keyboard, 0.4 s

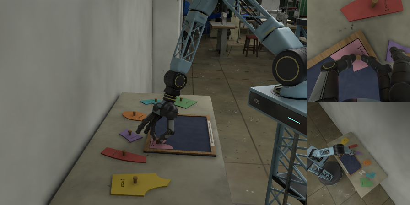R 26 638 1314, -27 94 -22, -76 -7 65, 11, tips 0 -20 175, 30 96 176, 0 15 177, -30 96 176. Camera 681, 0 34 94, 100 -1 0

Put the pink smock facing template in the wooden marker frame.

> a3 f2 s2 j1 x11
